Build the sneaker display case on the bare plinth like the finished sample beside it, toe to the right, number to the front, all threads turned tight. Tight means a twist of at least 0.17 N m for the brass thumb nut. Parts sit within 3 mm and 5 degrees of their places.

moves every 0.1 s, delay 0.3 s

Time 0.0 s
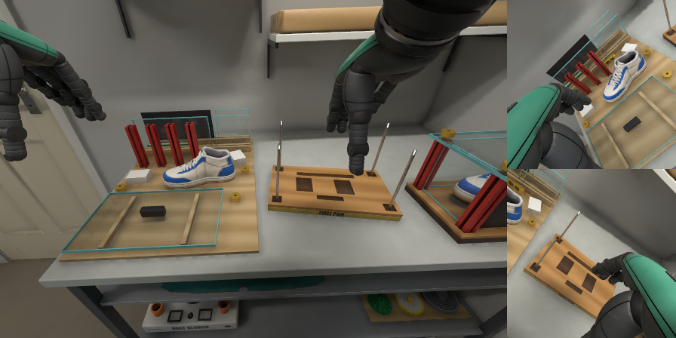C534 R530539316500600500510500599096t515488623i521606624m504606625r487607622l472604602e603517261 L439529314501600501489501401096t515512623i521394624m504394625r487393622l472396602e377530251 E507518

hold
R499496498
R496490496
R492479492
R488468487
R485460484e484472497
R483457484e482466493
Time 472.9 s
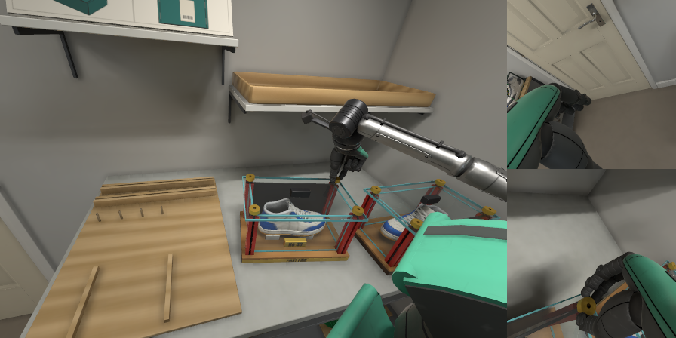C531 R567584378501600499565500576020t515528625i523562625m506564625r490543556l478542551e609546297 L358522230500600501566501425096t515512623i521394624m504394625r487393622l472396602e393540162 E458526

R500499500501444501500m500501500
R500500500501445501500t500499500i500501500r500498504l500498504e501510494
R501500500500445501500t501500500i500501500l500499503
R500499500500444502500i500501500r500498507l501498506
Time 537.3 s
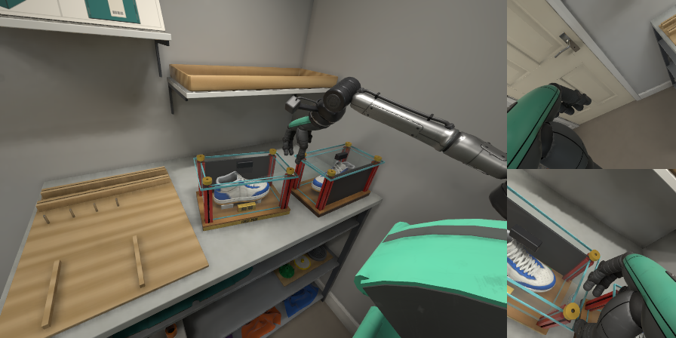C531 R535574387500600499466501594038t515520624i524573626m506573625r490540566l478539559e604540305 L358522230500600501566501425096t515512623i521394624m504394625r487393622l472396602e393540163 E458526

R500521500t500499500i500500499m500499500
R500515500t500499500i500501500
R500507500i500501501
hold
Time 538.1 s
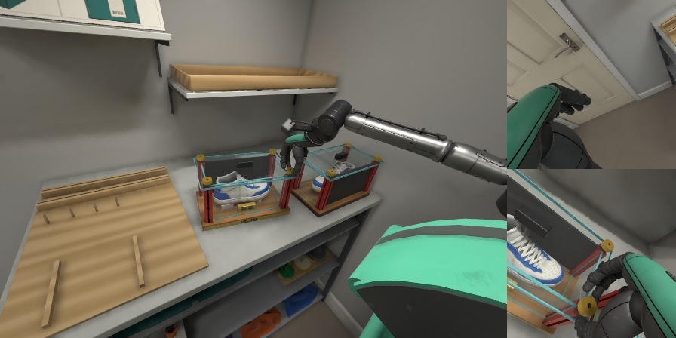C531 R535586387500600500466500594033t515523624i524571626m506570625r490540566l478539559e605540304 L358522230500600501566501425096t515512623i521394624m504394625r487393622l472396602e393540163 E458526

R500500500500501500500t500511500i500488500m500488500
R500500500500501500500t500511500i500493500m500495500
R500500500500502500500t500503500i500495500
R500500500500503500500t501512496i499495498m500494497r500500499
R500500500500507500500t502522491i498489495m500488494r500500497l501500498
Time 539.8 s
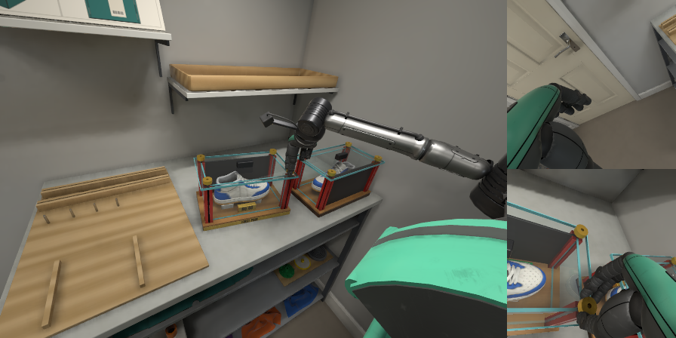C531 R535586387500600500517500599015t515531625i524559625m506562625r490540559l479540553e600541310 L358522230500600501566501425096t515512623i521394624m504394625r487393622l472396602e393540163 E458526

R501500499500515500500t501518494r499501499
R500499499500514500500r499501499
R500499500499514500500t500517495r499502499
R500499500500515500500
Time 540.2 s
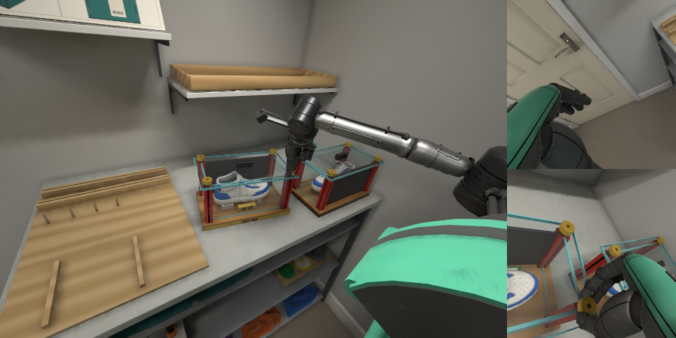C531 R535586387500600501537500593016t516530625i524559626m506562626r490541557l478541551e597542314 L358522230500600501566501425096t515512623i521394624m504394625r487393622l472396602e393540163 E458526

R501499499500515500500
R501500499500515500500
R501500499500515500500
R501499499500515500500t502519493
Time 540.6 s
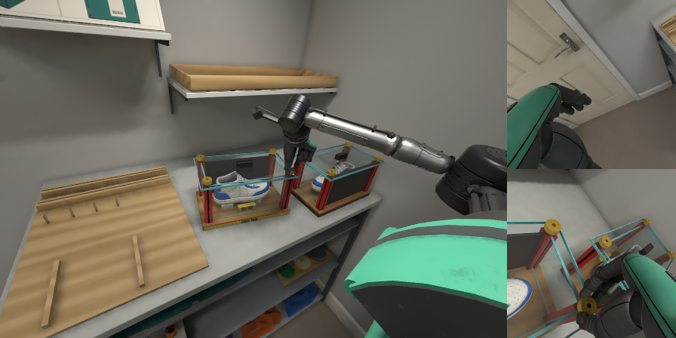C531 R535585387500600500555500584016t515530625i524559625m506562626r490543556l478541551e593544317 L358522230500600501566501425096t515512623i521394624m504394625r487393622l472396602e393540163 E458526

R500499499500514500500
R500499499499515500500t502522493i498490497m500488495
R501499499500514500500t502524491i497488496m500487494
R501499499500509500500t502525491m500486494
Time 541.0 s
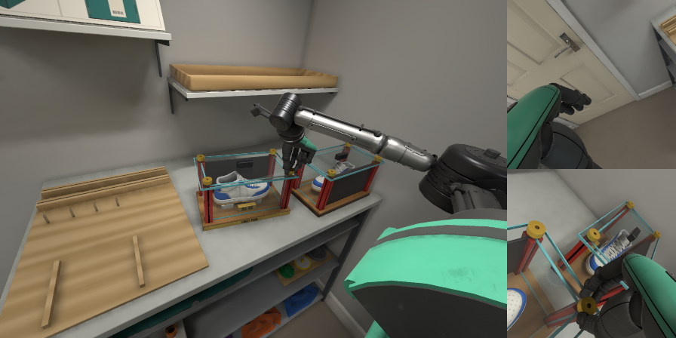C531 R536586387500600501571500571016t515530625i524559625m506562626r490543556l478541551e589546321 L358522230500600501566501425096t515512623i521394624m504394625r487393622l472396602e393540163 E458526

hold
Rm499487494
Rt502524491
hold
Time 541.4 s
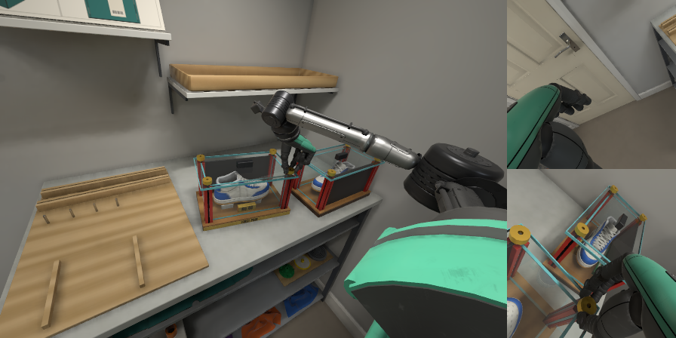C531 R536585387500600501582500557015t516531624i524559626m507562626r490543556l478541551e585547323 L358522230500600501566501425096t515512623i521394624m504394625r487393622l472396602e393540162 E458526

R500499499500500500500t502523492i498489496
hold
hold
hold
R500499499500500500500
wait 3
R500499499500497500500t501516495i498493497m499491496
R500499499500494500500t500505499i499498499m500497499
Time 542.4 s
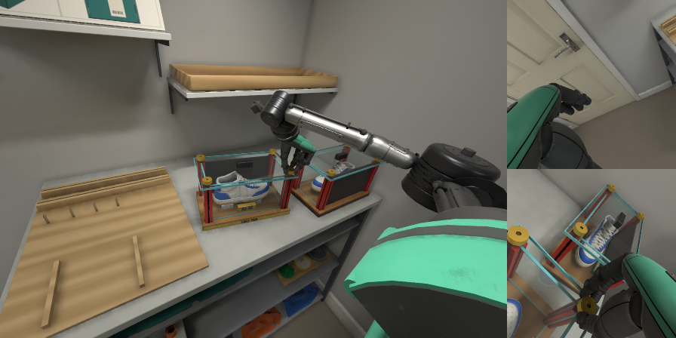C531 R536585387500600501583499556015t516530624i524559626m507562625r490543556l478541551e584547324 L358522230500600501566501425096t515512623i521394624m504394625r487393622l472396602e393540162 E458526

R500498499500488500500t500499500i500501500m500501500
R500497499500482500500t500499500i500501500m500501500
R500497499500470500500t499498500i500501500m500502500
R500498499500460500500t499498500i500502500m500502500
R500499499500454500500t499494500i500507500m500506500r500499502l500500502
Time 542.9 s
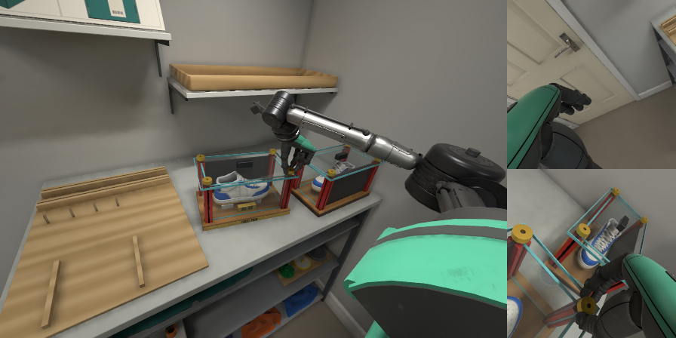C531 R536585387500600501578499562018t516529625i524561626m507563626r490543556l478541551e586547323 L358522230500600501566501425096t515512623i521394624m504394625r487393622l472396602e393540162 E458526

R500500499500453500500i499508499m500504499r500498504
R500501500500453500500t499498499i499506499r501497505l501498505
R500502500500456501500t500501500i499502500r500499506l501499503
R500501500500471501500t500502500i500499500r500500504l500499502
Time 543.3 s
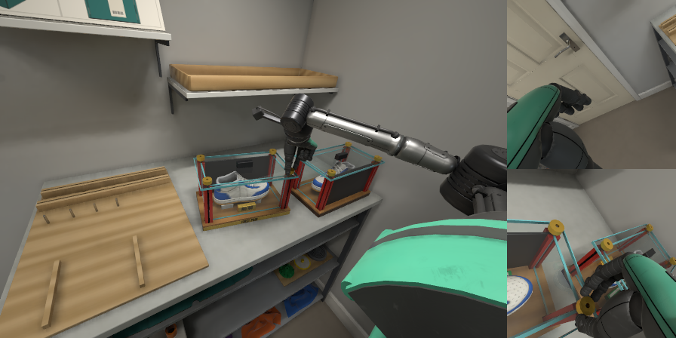C531 R535585387500600500540500592024t516526625i525564626m507566626r490543556l478541552e596543315 L358522230500600501566501425096t515512623i521394624m504394625r487393622l472396602e393540163 E458526

Rr500501504l500500502
Rr500500502
Rr500500502
Rl500500502
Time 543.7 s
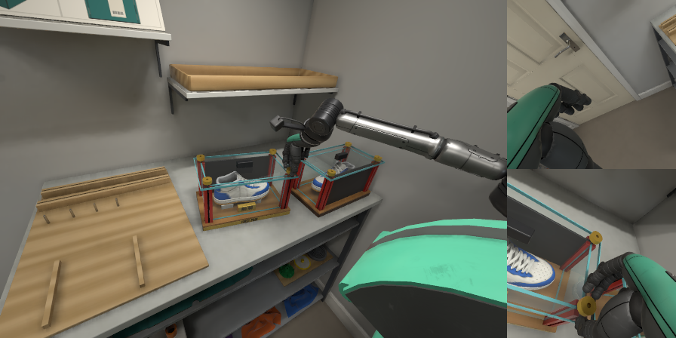C531 R535585387500600500485500599030t515524624i524569625m507569625r490541563l478540556e603538306 L358522230500600501566501425096t515512623i521394624m504394625r487393622l472396602e393540163 E458526

Rt500506500i500495500m500495500r500499501l501499502
R500500501t500511500i500489500m500490500
R500501501500501500500t500505499i500498500m500499500
Rt501514495i499496498m499496498r500500498l500500498
R500501500500502500500t502526489i498492496m499492495r500500497
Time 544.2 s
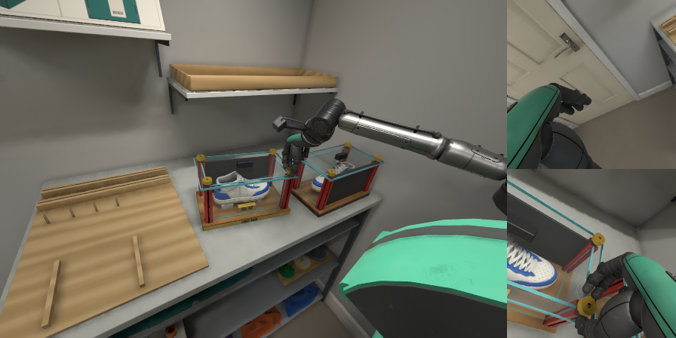C531 R535585387500600500484500599027t515526625i524568625m507568625r490541565l478540559e603538305 L358522230500600501566501425096t515512623i521394624m504394625r487393622l472396602e393540163 E458526

Rt503531487i498488495m499487494l501500497
R500499502500505501500i498488496r500500497l501501497
R501499502500510500500i498487496m500487495r500500497
R501499502501515500500t502529488l500500498
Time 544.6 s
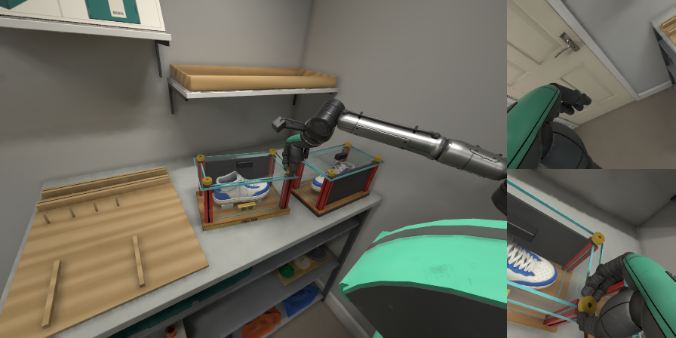C531 R535586387500600500485500599017t516531624i523562624m506563624r490540564l479539558e603538306 L358522230500600501566501425096t515512623i521394624m504394625r487393622l472396602e393540163 E458526

R501499502501518500500r500500497l500500498
R501499501500519500500l500500498
R502499501500518500500
R502499501500516500500i498490496r500501498l500501498
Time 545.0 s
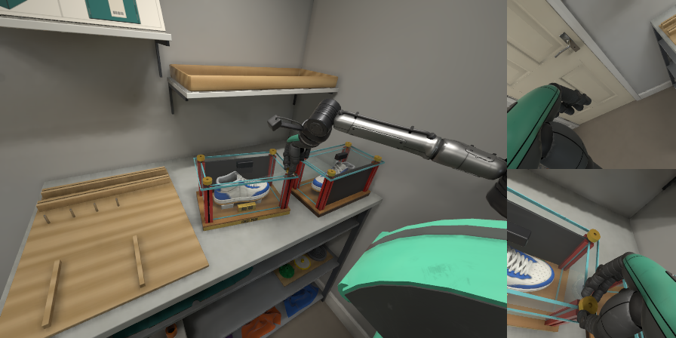C531 R535586387500600500497500600015t516532624i523561624m507563624r490540561l479540555e602539307 L358522230500600501566501425096t515512623i521394624m504394625r487393622l472396602e393540163 E458526

R502499501500516500500
R502499501500516500500
R502499501500516500500t505529488m498486494r500501499l500501499
R502499501500515500500
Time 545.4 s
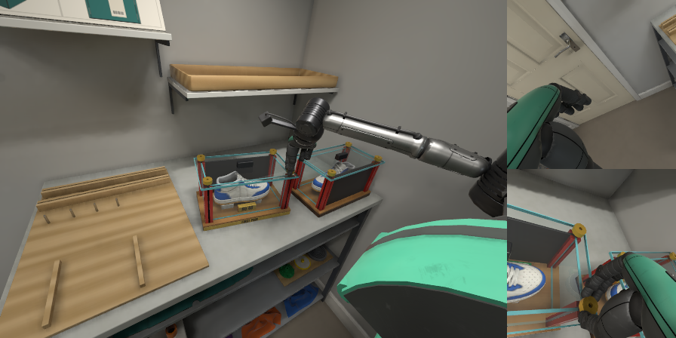C531 R535586387499600500520500598015t514532624i523560624m507564624r490540559l479540553e600540311 L358523230500600501566501425096t515512623i521394624m504394625r487393622l472396602e393540163 E458526

R503499501500515500500
R503499500500515500500i499490496r499501499
R503499500500516499500
R503499500500516499500
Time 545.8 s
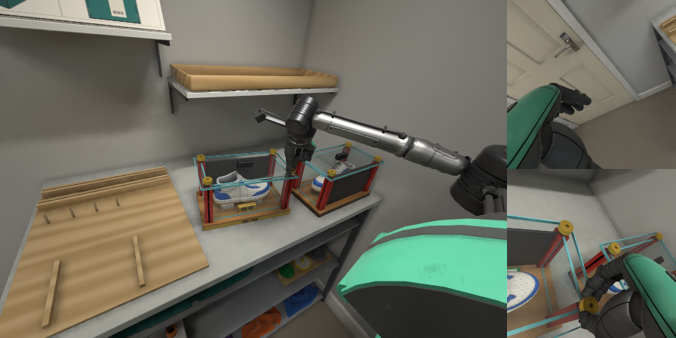C531 R535586387499600500540500592015t514532624i523560624m506564624r490541557l478541551e596542314 L358523230500600501566501425096t515512623i521394624m504394625r487393622l472396602e393540163 E458526

R503499500500516500500
R503499500500516500500
R503499500500516500500
R503499499500514500500
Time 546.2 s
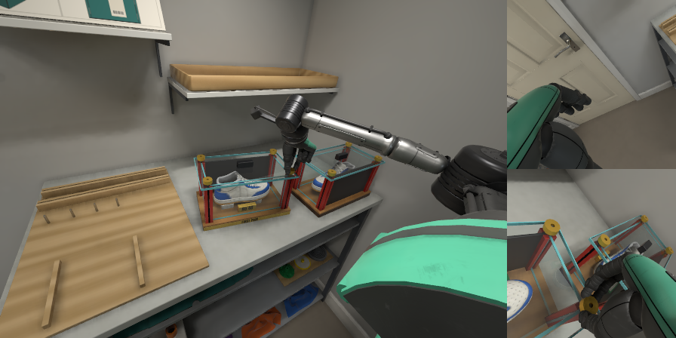C531 R535586387500600501558500582015t514532623i524560624m505564625r490542556l478542551e592545318 L358523230500600501566501425096t515512623i521394624m504394625r487393622l472396602e393540163 E458526

R503499499500510500500t507528488i498491497m500485493r500501499
R504499499500507500500
R504499499500506500500
R503499499499506500500
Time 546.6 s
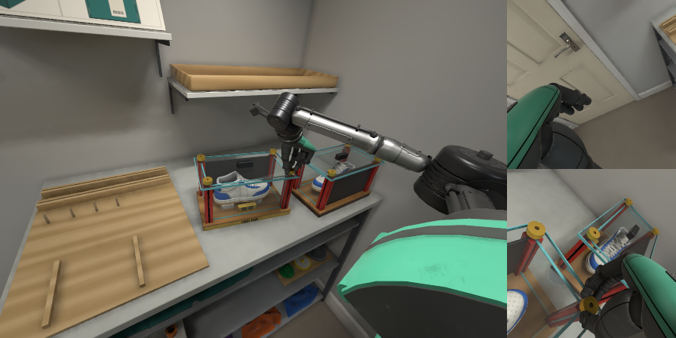C531 R535586387499600501573500569015t512533623i524560624m506564625r490542556l478542551e588547322 L358523230500600501566501425096t515512623i521394624m504394625r487393622l472396602e393540162 E458526

R503499499499506500500
R503499499500506500500t509528488m499484492e498496502
R503499499500506500500
R503499499500506500500
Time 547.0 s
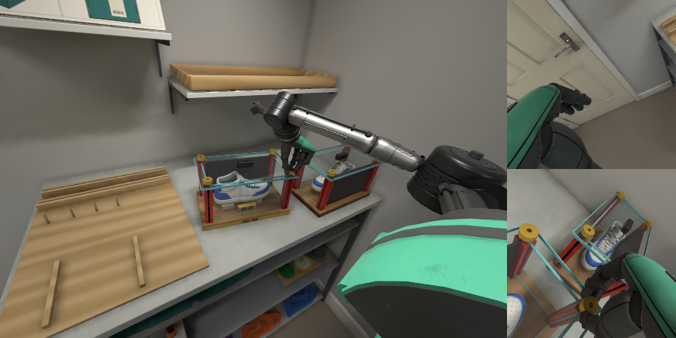C531 R535586387499600501578500563015t512533623i524559624m507565625r490543556l478542551e586547323 L358523230500600501566501425096t515512623i521394624m504394625r487393622l472396602e393540163 E458526

R503499499500506499500
R503499499500506499500
R503499498500506500500
R503499498500506500500
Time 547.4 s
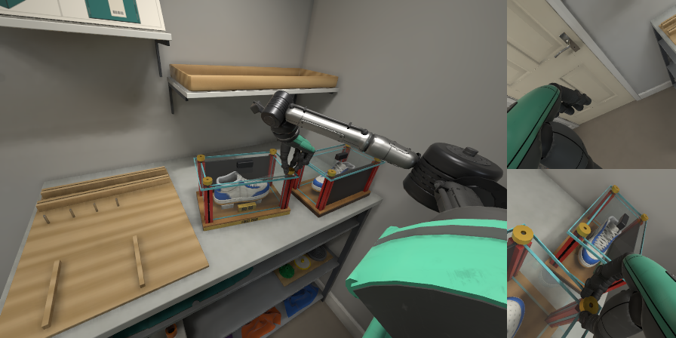C531 R535586387499600501582500557015t513532623i524559624m507564624r490543556l478542551e585547324 L358523230500600501566501425096t515512623i521394624m504394625r487393622l472396602e393540162 E458526

R503499498499506500500
R503499498499506500500
R503499498500506500500t510528488m498483492e499496501
R503500498500506500500
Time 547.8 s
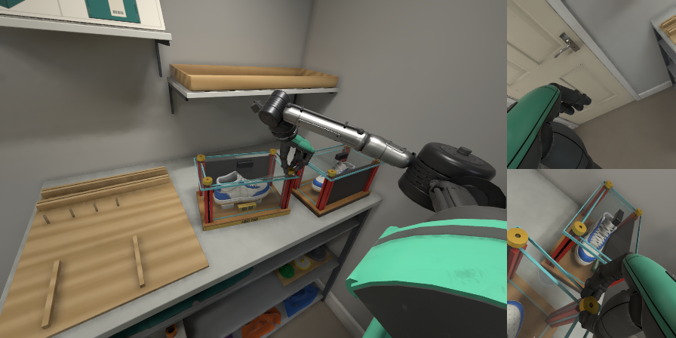C531 R535586387500600501586500552015t513533623i524559624m507565624r490543556l478542551e583547325 L358523230500600501566501425096t515512623i521394624m504394625r487393622l472396602e393540162 E458526

R503499498500506500500e499492501
R501499499500499500500e501500499
hold
hold
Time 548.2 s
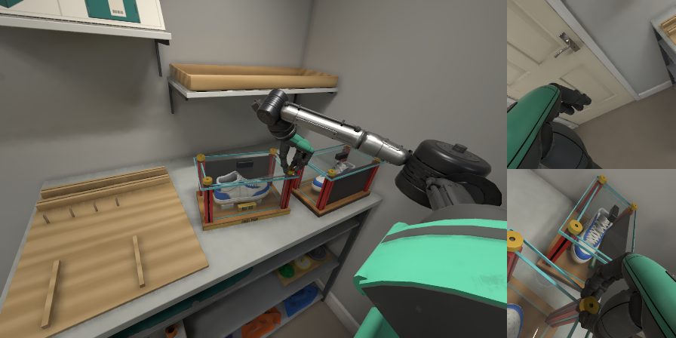C531 R535586387499600501589500546015t514532624i524559624m507565624r490543556l478542551e582546325 L358522230500600501566501425096t515512623i521394624m504394625r487393622l472396602e393540162 E458526

hold
hold
Rt505520493i499494498m499488495
Rt501506499i500498500m500496499
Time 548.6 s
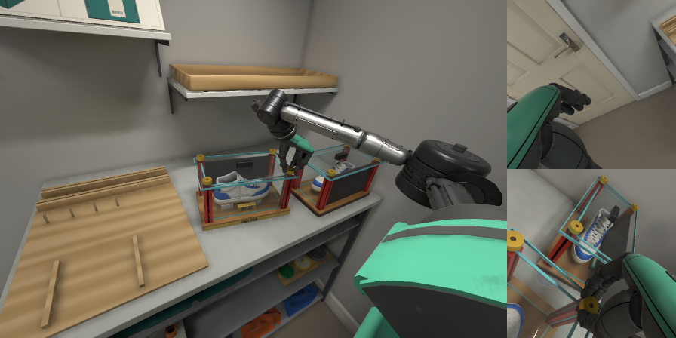C531 R535586387499600501588500547015t516533623i523559624m507565624r490543556l478542551e582546325 L358522230500600501566501425096t515512623i521394624m504394625r487393622l472396602e393540162 E458526

Rt500499500i500501500m500501500
Rt500499500i500501500m500501500
R501499499t501499500i500502500m500502500
Rt501498500i500502500m500502500
Rt500493500i500507500m500506500r500499502l500499501
Rt500490500i500511500m500506500r500499504l500499504
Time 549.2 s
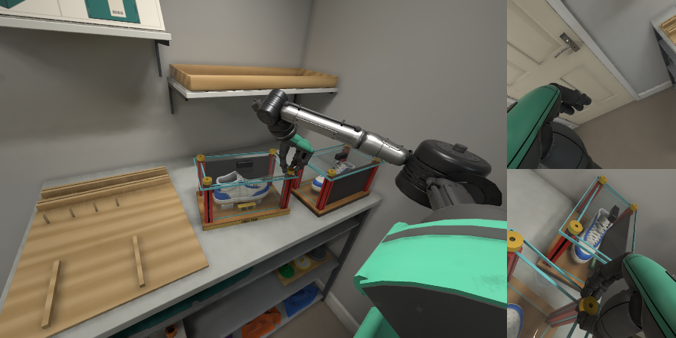C531 R535585387499600501588500547019t515530624i524561624m507566625r490543556l478542551e582546326 L358522230500600501566501425096t515512623i521394624m504394625r487393622l472396602e393540163 E458526

Rt499493500m500504500l500499503
Ri500505500r500499506l501499505
Ri500501500
Ri500500501r500500504l500500503
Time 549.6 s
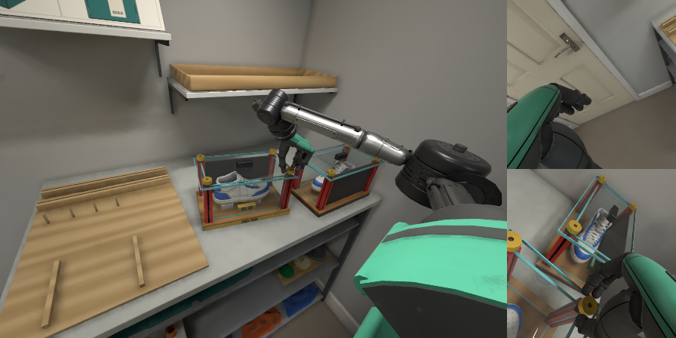C531 R535585387499600501589500547030t516525624i524567625m507571625r490542557l478541552e582546326 L358522230500600501566501425096t515512623i521394624m504394625r487393622l472396602e393540163 E458526

R500499500r500500502l500500502
Rr500500502l500500502
R500497500
R500490499500499500500e501493500
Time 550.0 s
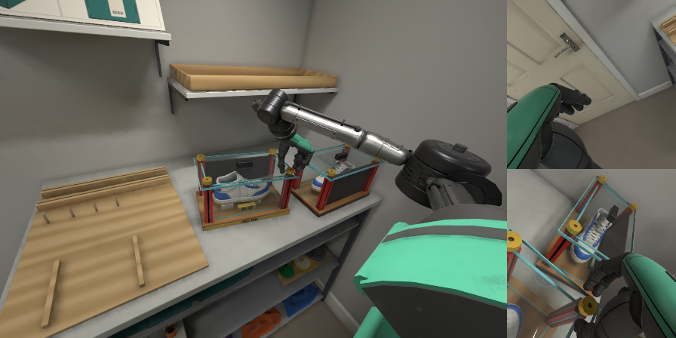C531 R535585387499600501589500547037t515521624i524573625m507573625r490541564l478540557e582546326 L358522230500600501566501425096t515512623i521394624m504394625r487393622l472396602e393540163 E458526

R499483499500497500500r500499501l501499501e502490499
R498477499500492500500e504490498
R496476498500487500500
R493476497500483500500
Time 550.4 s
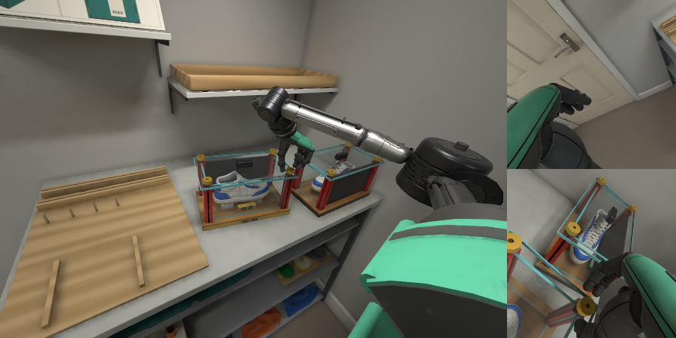C531 R535583387500600501588500547037t515521624i524573626m507573625r490541565l478540559e582545326 L358522230500600501566501425096t515512623i521394624m504394625r487393622l472396602e393540163 E458526

R489476495500481500500
R485477493500480500500
R479479491501480500500
R473482488500480500500
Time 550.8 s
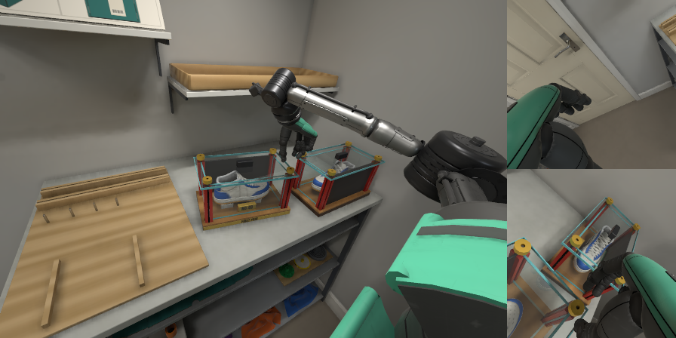C531 R533573386499600501578500563037t515521624i524573626m507573625r490540566l479539560e584542324 L358522230500600501566501425096t515512623i521394624m504394625r487393622l472396602e393540163 E458526

R467485486500480500500
R461489484500480499500
R456493482500480499500
R452497480499480500500
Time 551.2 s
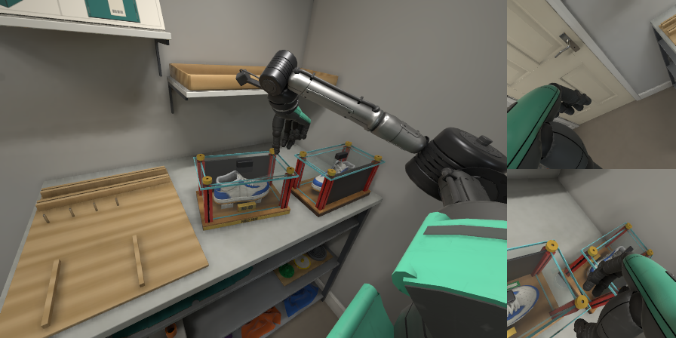C531 R524565382499600501558500582037t515521624i524573626m507573625r490540566l479539560e584541324 L358522230500600501566501425096t515512623i521394624m504394625r487393622l472396602e393540163 E458526

R450501481499480500500e481496510
R450505483500480500500e478497510
R452508486500480500500e479498509
R456511487500480500500e483500507
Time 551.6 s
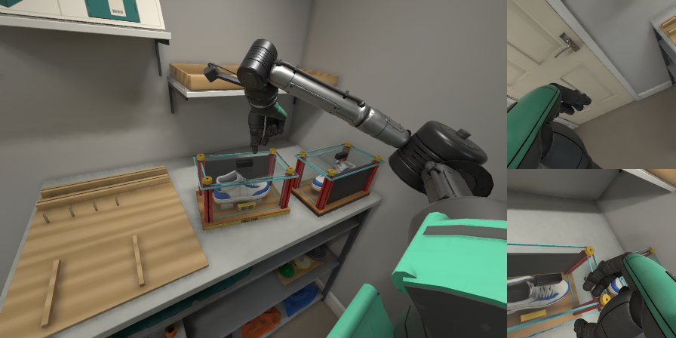C531 R506563375500600500533500594037t515521624i524573626m507573625r490540566l479539560e578540328 L358522230500600501566501425096t515512623i521394624m504394625r487393622l472396602e393540163 E458526

R461512488500480501500
R468513489500480501500
R474513490499480500500
R482512493500480500500
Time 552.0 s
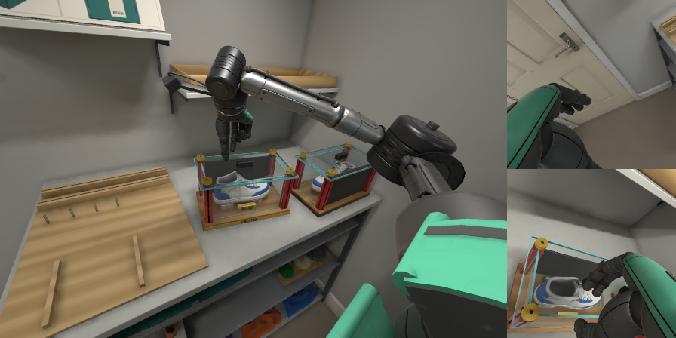C531 R487567369501600500505500600037t515521624i524573626m507573625r490540566l479539560e569540332 L358523230500600501566501425096t515512623i521394624m504394625r487393622l472396602e393540163 E458526

R488511496500482501500
R494508498500486501500
R498505499500491500500
R500502499500496500500
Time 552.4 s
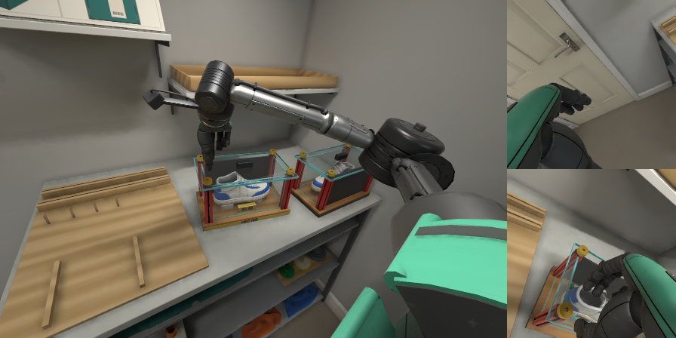C531 R478572366501600500478500597037t515521624i524573626m507573625r490540566l479539560e566541333 L358523230500600501566501425096t515512623i521394624m504394625r487393622l472396602e393540163 E458526

hold
hold
R500501500i500499500
R500507501t500502500i500498499m499500500
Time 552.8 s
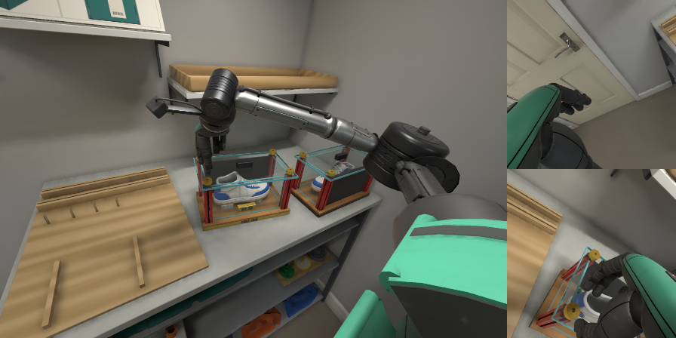C531 R477574365501600500467500594037t515521624i524573626m507573625r490540566l479539560e568542332 L358523230500600501566501425096t515512623i521394624m504394625r487393622l472396602e393540163 E458526

R500514501t500507499i499496499m499497500r500500499l500500499
R500521501500500501500t500501500i500499500m499500500r500501500l500501500
R500523501t500505499i499497500m500497500r500500499l500500499
R500520500t500498501i500501501m500500501r500500501l500500501
R501515500i500501500
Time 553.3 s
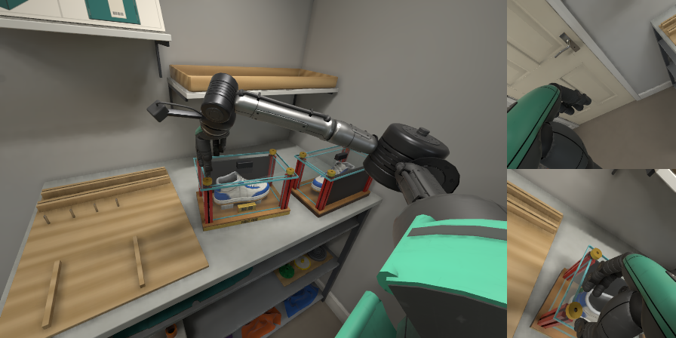C531 R476577365501600500467500594034t515523624i524570625m506572625r490540566l479539559e569543332 L358523230500600501566501425096t515512623i521394624m504394625r487393622l472396602e393540163 E458526

R500508500
hold
hold
hold
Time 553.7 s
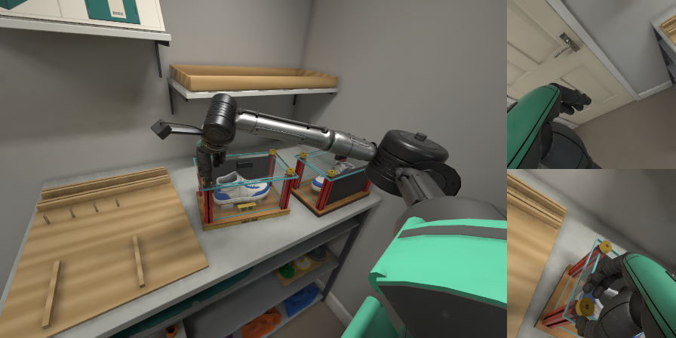C531 R476585366500600500467500594032t515524624i523570625m506571626r490540566l478539560e570545331 L358523230500600501566501425096t515512623i521394624m504394625r487393622l472396602e393540163 E458526

Rt500506500i500495500m500494500
R501499499500501500500t500512500i500489500m500488500
Rt500512500i500489501m500488500
R500499500500501500500t500504499i500499500m500498499
R500500500499502500500t501512495i499498498m500495496r500500498l501500498
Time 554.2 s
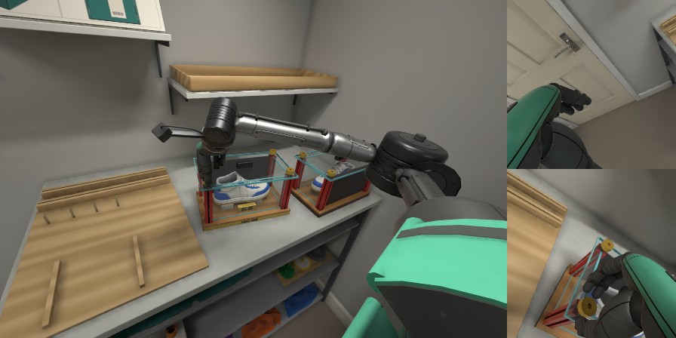C531 R476586366500600500467500595028t515526625i524569625m506568626r490540566l478539560e570546332 L358523230500600501566501425096t515512623i521394624m504394625r487393622l472396602e393540163 E458526

R500500500499503500500t502524490i498493496m500490494r500500497l501500497
R500499500500507500500t502519493i499494497m500491496
R500499501501512500500t502519494i499494498r500500497l501500497
R500499501500517500500t502522492i499492497m499489495r500500497
